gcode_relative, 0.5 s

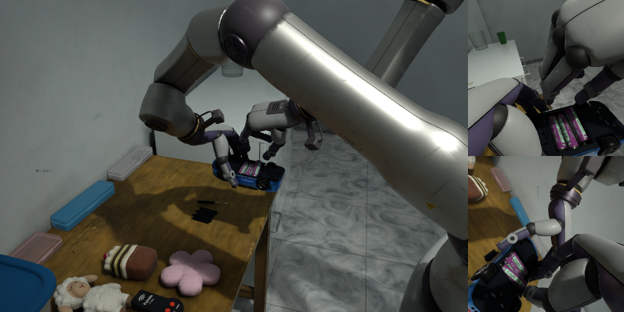R 505 155 221, 41 -29 -86, 77 61 16, 8, tips 34 39 136, 26 86 140, 6 42 109, -11 32 93. L 530 204 168, -35 -30 -89, -60 80 -3, 66, tips 17 -3 137, 26 -85 138, 5 -87 137, -15 -84 134. Camera -81 667 612, 71 -52 -47, -59 -81 0

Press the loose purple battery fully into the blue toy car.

T1 G91 G1 X0.0 Y0.1 Z0.0 A0.0 B0.0 C0.0 S31.9
T1 M100 (thumb) 9.5 52.9 -44.1
T1 M100 (index) 4.3 37.8 -22.4
T1 M100 (middle) 0.0 94.3 -11.9
T1 M100 (ring) -9.7 111.6 -1.9
T2 G91 G1 X0.0 Y0.1 Z0.0 A0.0 B0.0 C0.0 S51.9
T2 M100 (thumb) -1.0 -1.0 0.0
